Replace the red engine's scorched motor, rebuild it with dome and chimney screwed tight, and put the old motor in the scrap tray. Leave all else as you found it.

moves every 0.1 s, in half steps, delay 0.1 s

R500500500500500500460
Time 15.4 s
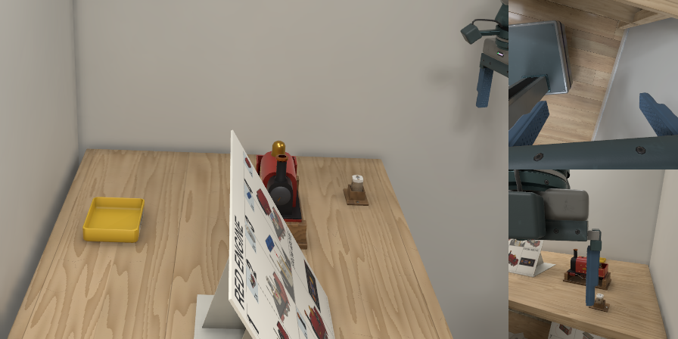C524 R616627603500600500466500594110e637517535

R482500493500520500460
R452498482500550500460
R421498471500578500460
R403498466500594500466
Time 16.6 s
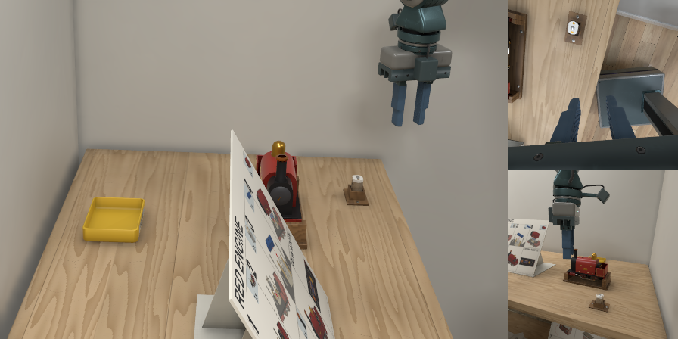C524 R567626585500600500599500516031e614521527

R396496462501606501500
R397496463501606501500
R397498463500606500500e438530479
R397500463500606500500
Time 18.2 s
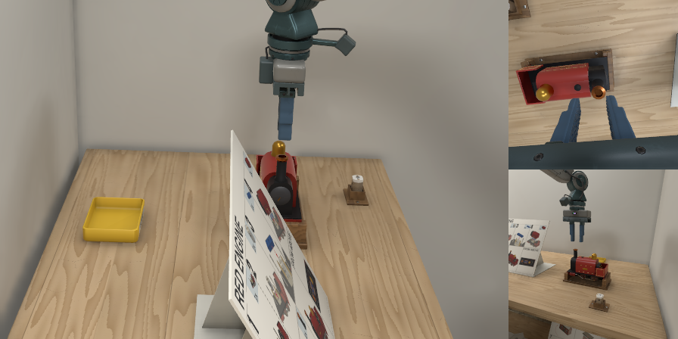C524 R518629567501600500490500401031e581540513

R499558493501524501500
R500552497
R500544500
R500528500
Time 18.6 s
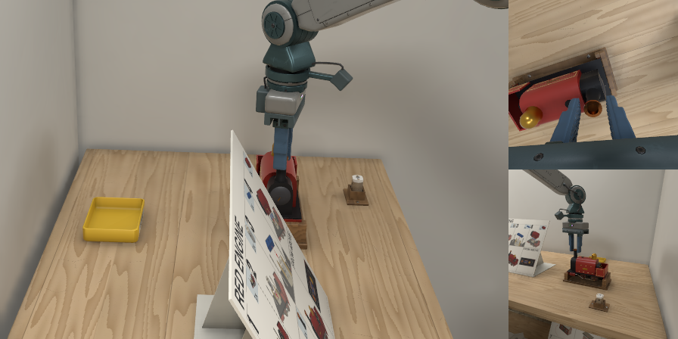C524 R518640565500600500479500402031e578544512

R500510500500500500479
R500500500
hold
hold
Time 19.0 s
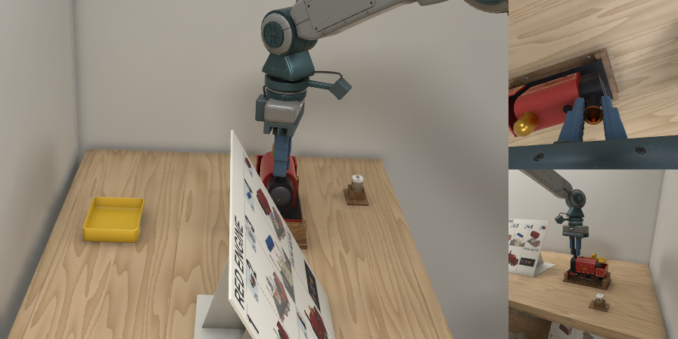C524 R518641566500600500479500402019e577545512

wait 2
R500500500500450500500
R500500500500400500500
R500500500499374501500
R500500500499372501500
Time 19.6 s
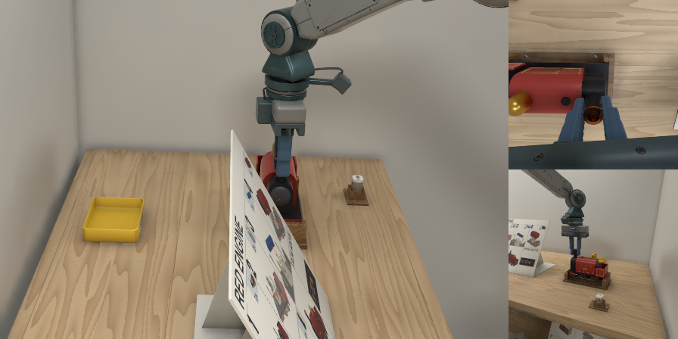C524 R518641566500600500533500405019e580543516

R500500500500372500500
R500498500499372499500
R500498500499372499500
R500498500499372499500
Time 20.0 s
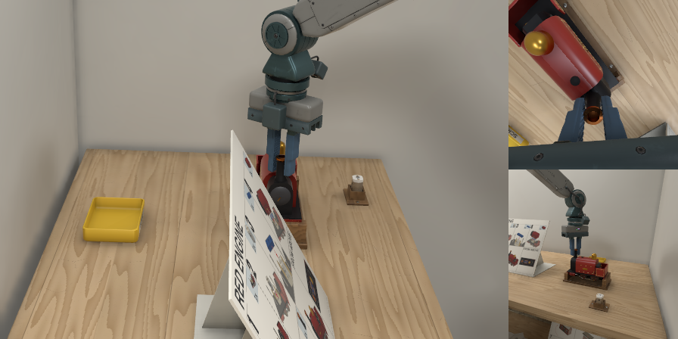C524 R518641566500600500594500467019e583541523

R500498500500372500500e521494541
R500498500500372500500
R500498500499372499500
R500498500499372499500
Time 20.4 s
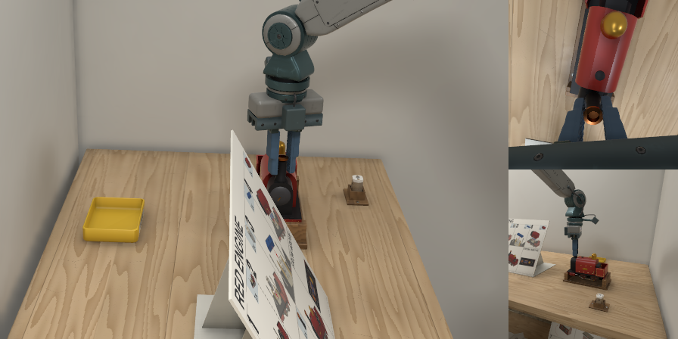C524 R518641565500600500585500553019e587540531

R500498503500372500500
R500498503500372500500
R500498503500372500500
R500498500500372500500
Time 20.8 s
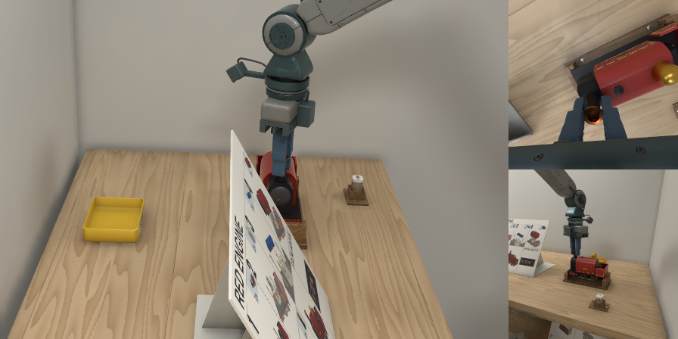C524 R518641565500600500512500599019e590540537

R500498500500372500500
R500498500500372500500
R501498501500370500500
R501498501500370500500e518510541
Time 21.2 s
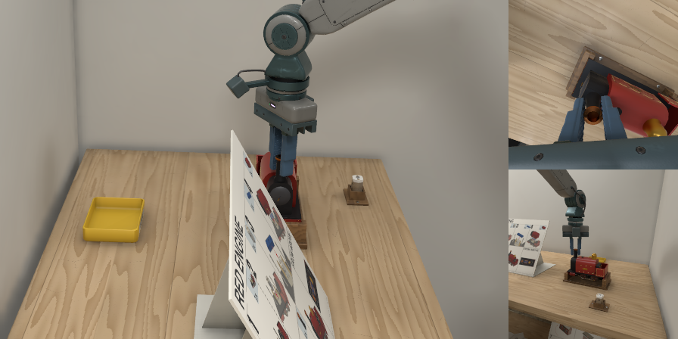C524 R518641565500600500430500571019e593541544

R501498501500372500500
R500498500499372499500
R500498500499372499500
R500498500500372500500
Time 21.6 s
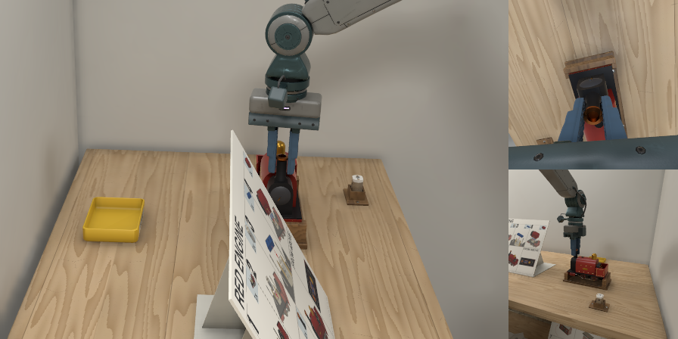C524 R518641566500600500401500489019e596544551

R500498500500372500500
R500498500500380500500
R500498500500422500500
R501498501500468500510
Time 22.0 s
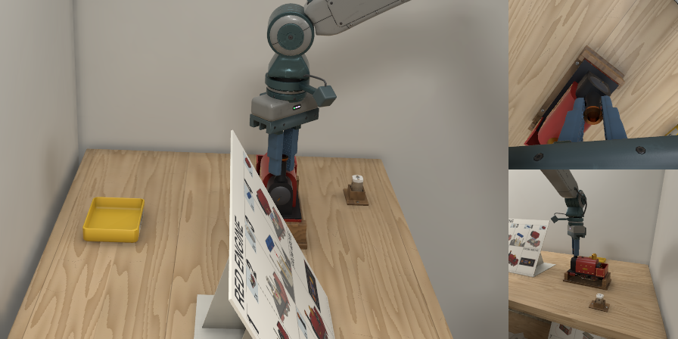C524 R518641565500600500436500423019e598547557

hold
hold
hold
hold
hold
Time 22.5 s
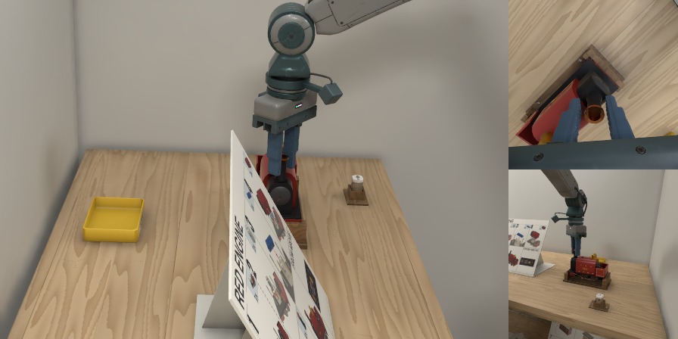C524 R518641566500600500438500422029e598547557

R500500500500550500500
R499500499500598500500e490490479
R499500499500626500500
R500500500500628500500
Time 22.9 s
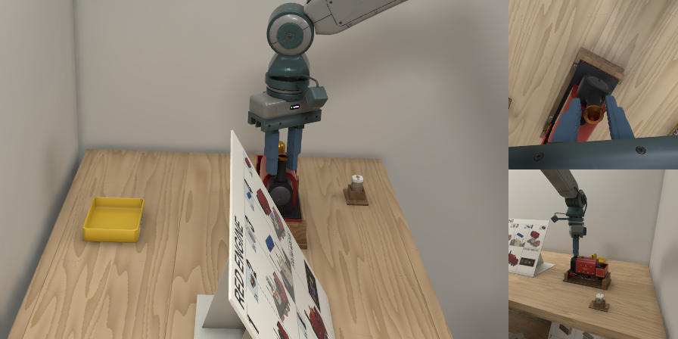C524 R518641566500600500406500465029e597545554

R500500500500628500500
R501498499500628500500
R500500500500628500500
R500500500500628500500
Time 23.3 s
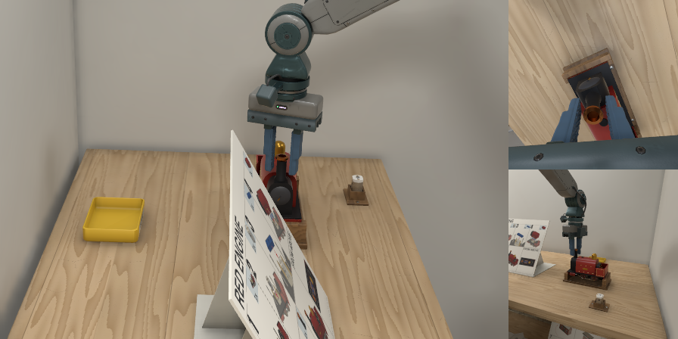C524 R518641566500600500414500551029e594542546

R499500499500628500500
R500500500500628500500
R500500500500626500500
R500498500500626500500
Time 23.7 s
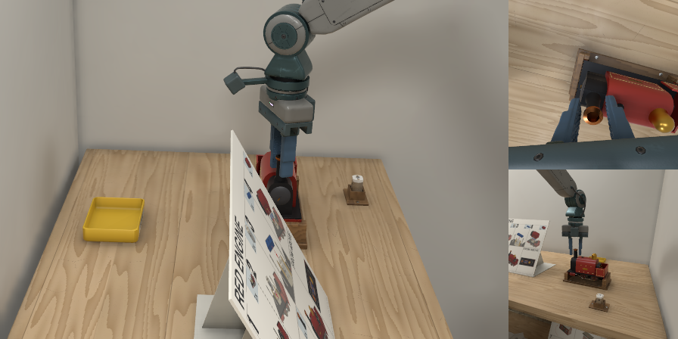C524 R518641566500600500486500599029e591540539

R501498499500628500500e486498472
R501500499500628500500
R500502500500628500500
R500500500500628500500
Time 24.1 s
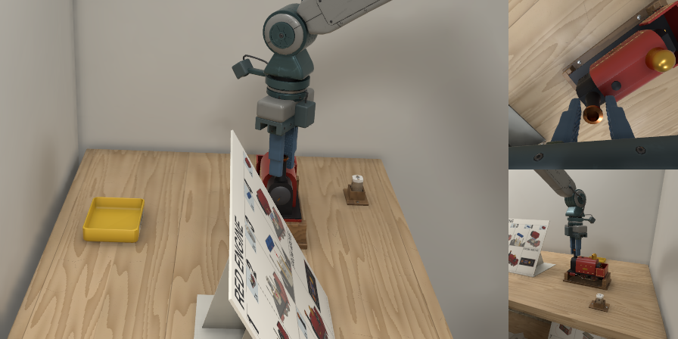C524 R518641566500600500568500573029e588540532

R500500500500628500500
R500500500500628500500
R500500500500628500500
R499500499500618500500
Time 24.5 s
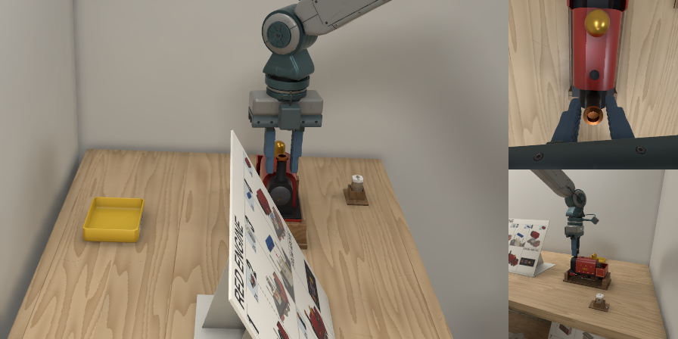C524 R518641566500600500600500492029e584541525

R500500500500578500500
R500500500500532500481
hold
hold
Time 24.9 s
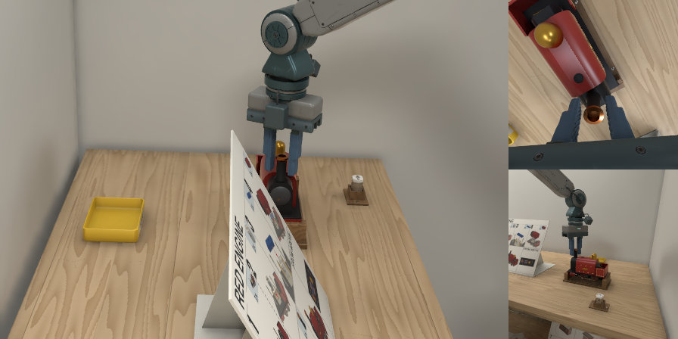C524 R518641566500600500591500459020e583541522

hold
R500500500500492500500
R500500500500450500500
R500500500500404500500
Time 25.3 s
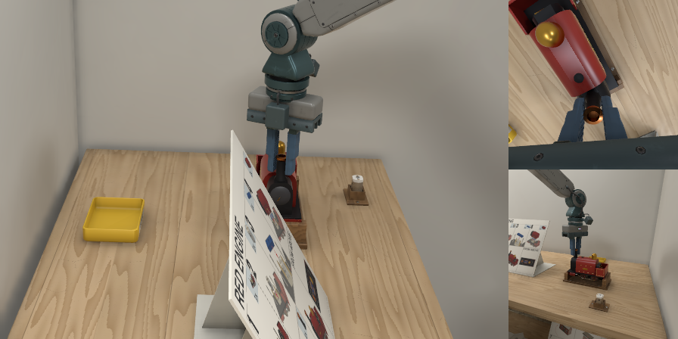C524 R518641566500600500596500470020e583541523

R500500500500378500500e518492538
R500500500500374500500
R500500500499372499500
R500500500499372499500
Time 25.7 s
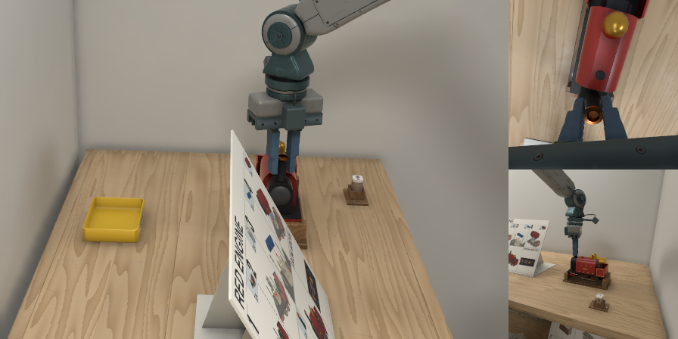C524 R518641566500600500584500554020e587540531

R500500500500372500500
R500498500500372500500
R500498500500372500500
R500498500500372500500
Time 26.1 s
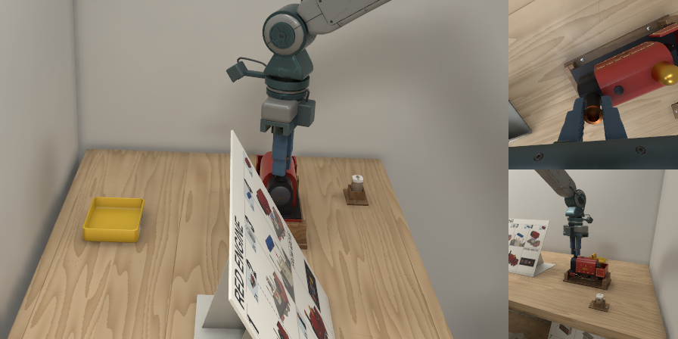C524 R518641566500600500511500599020e590540537

R500498500500372500500
R500498500500372500500
R500498500499372499500e516512540
R500498500500372500500
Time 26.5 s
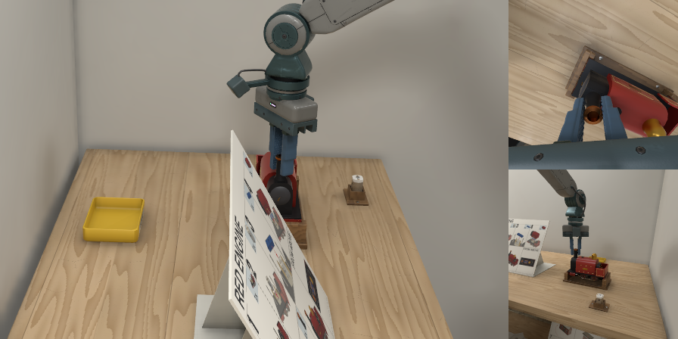C524 R518641566500600500429500571020e593541544

R500498500500372500500
R500498500500372500500
R500498500499374499500
R500498500499374499500
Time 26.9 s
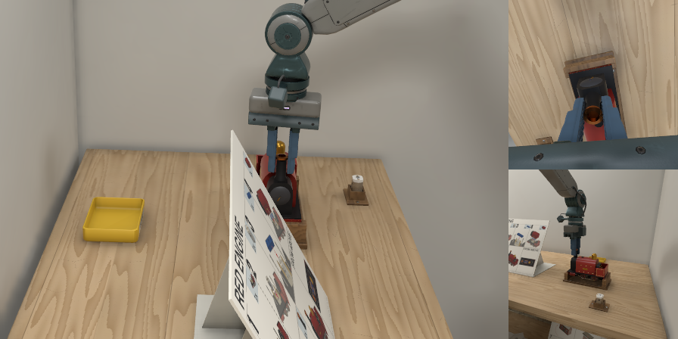C524 R518641566500600501401500489020e596544551

R500498500499372499500
R500498500500380500500
R500498500500422500500
R501498501500468500510
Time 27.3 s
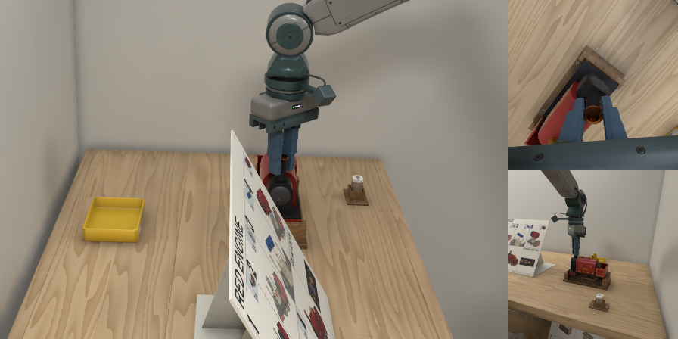C524 R518641566500600500436500423020e598547557

hold
hold
hold
hold
hold
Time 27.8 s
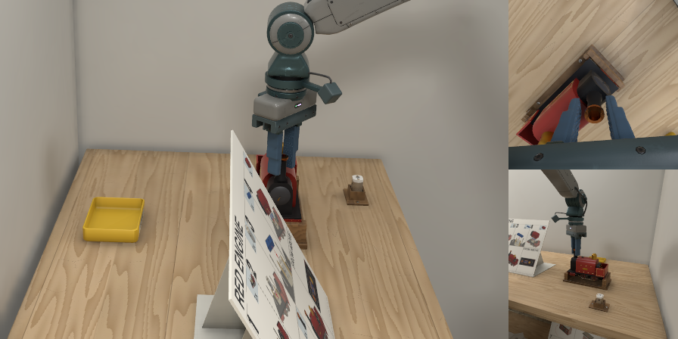C524 R518640566500600500438500422030e598547557

R500500497500548500500e497496494
R499500499500598500500
R500500500500626500500
R500500500500628500500
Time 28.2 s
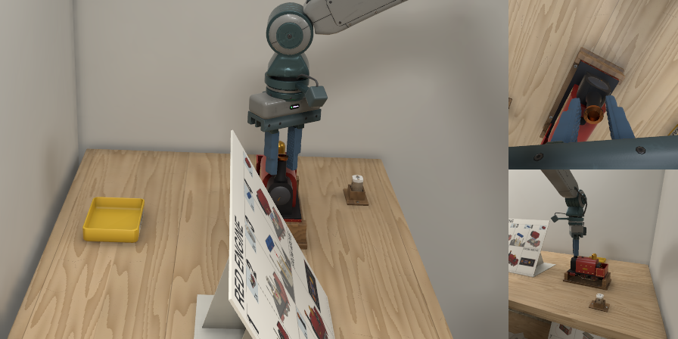C524 R518641566500600500406500465030e596545554

R501500499500628500500
R500500500500628500500
R500500500500628500500
R500500500500628500500
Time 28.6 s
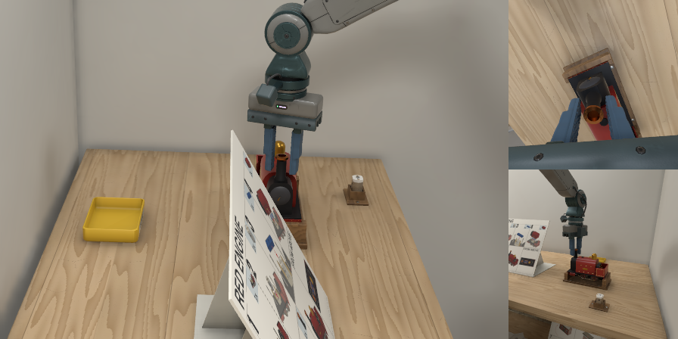C524 R518641566500600500414500551030e594542546

R500498500500628500500
R501500499501628499500
R499500499501628499500
R499500499500628500500e488496470
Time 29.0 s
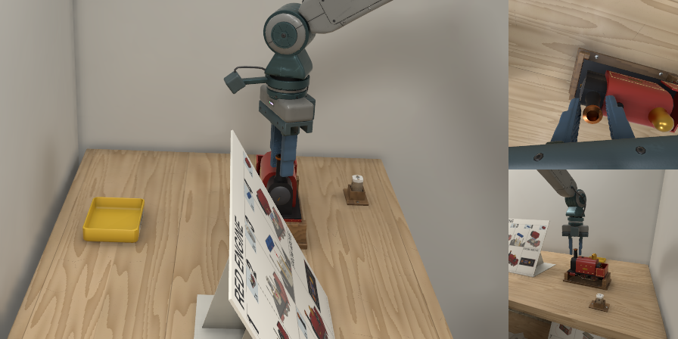C524 R518641566500600500486500599030e590540539

R500498500500628500500
R503500500500628500500
R500500500500626500500
R500500500500626500500
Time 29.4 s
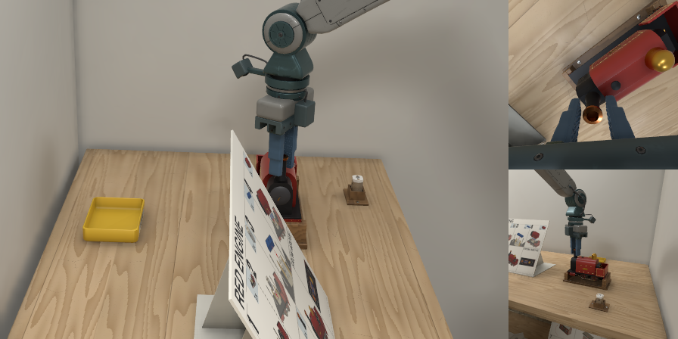C524 R518641566500600500568500573030e588540532

R500500500500628500500
R500500500500628500500
R500502497500628500500
R500500500500620500500
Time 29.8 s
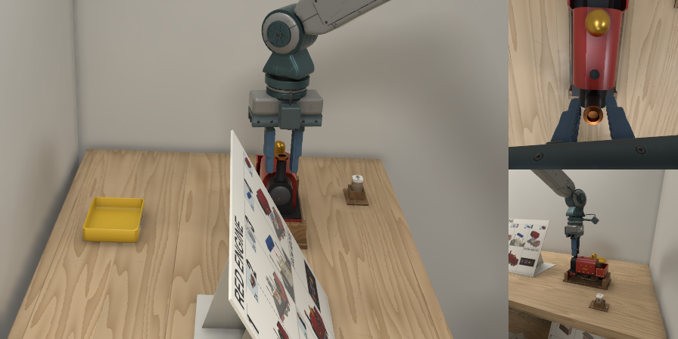C524 R518641566500600500600500493030e584540525

R500500500500578500500
R500498500500532500480
R500500500
hold
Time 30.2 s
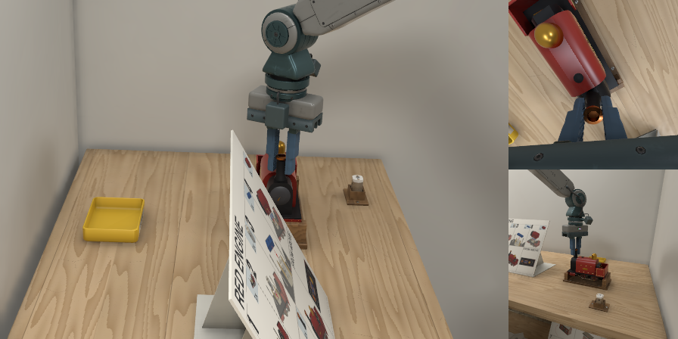C524 R518641566500600500591500459019e583541522

hold
R500500500500492500500
R500500500500450500500e510496519
R500500500500404500500
R500500500500378500500
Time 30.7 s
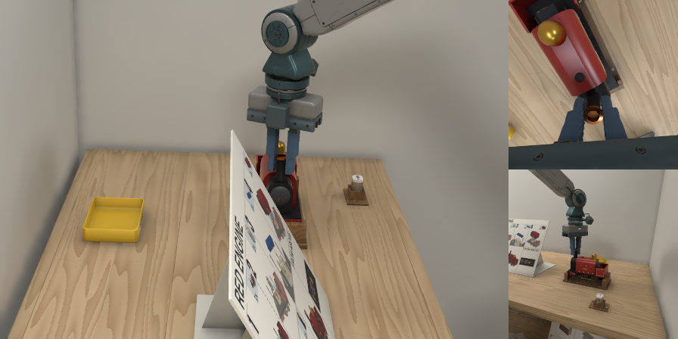C524 R518641566500600500598500480019e584540526

R500500500500372500500
R500500500500372500500
R500500500500372500500
R500500500500372500500
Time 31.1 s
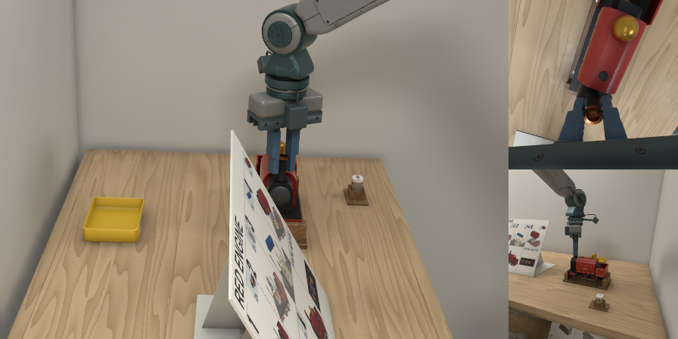C524 R518641566500600500578500563019e587540532

R500500500500372500500
R500500500500372500500
R500500500500372500500e516506540
R500500500500372500500
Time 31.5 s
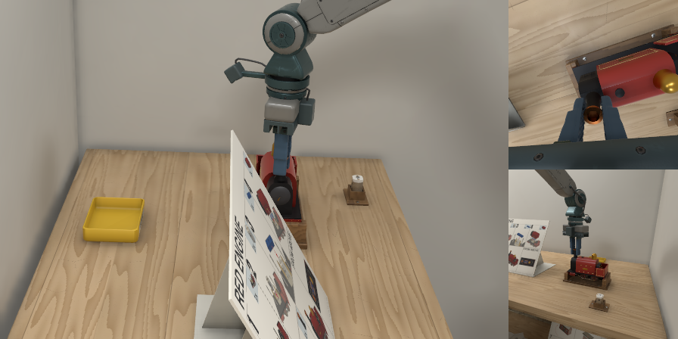C524 R518641566500600500499500600019e591540539

R500500500500374500500
R500500500500374500500
R500500500500372500500
R500500500500372500500
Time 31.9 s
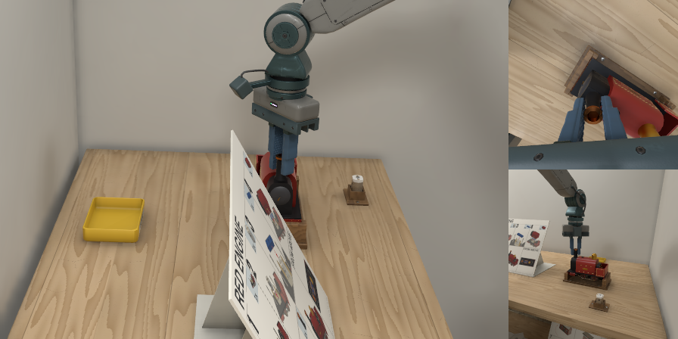C524 R518641566500600500422500563019e594542546

R500498500500372500500
R500498500500372500500
R500498500500372500500e515518541
R500498500499372499500
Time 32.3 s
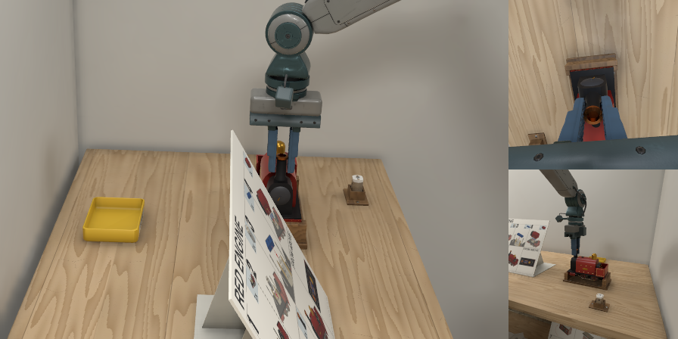C524 R518641566500600500402500478019e597544553

R501498501499380499500
R500498500500422500500
R500498500500468500510
hold
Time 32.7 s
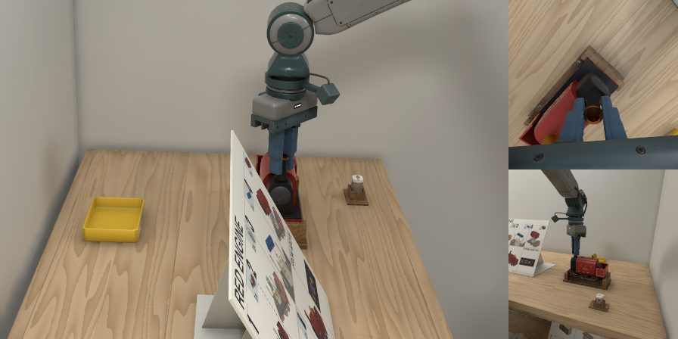C524 R518641566500600500438500422019e598547558

hold
hold
hold
hold
R500502500500550500500
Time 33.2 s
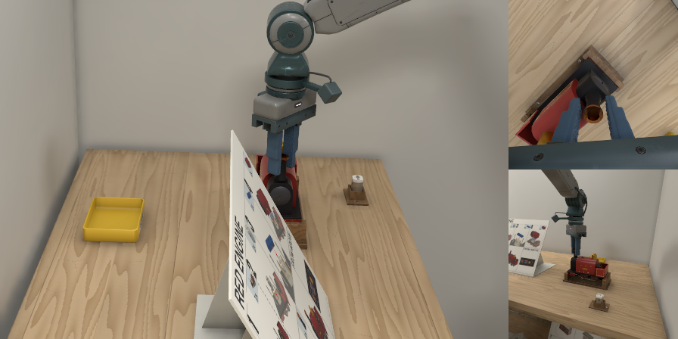C524 R518640566500600500438500421029e598547558

R500502500500600500500
R500500500500626500500
R500498500500626500500
R500498500500628500500
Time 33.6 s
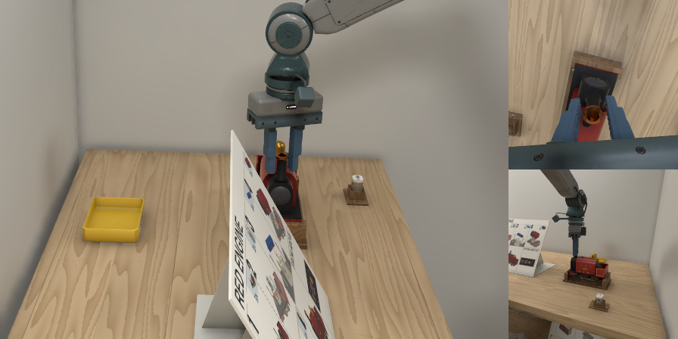C524 R518641566500600500401500486029e596544551

R501498499501628499500
R501500499501628499500
R500500500500628500500e488492470
R500500500500628500500
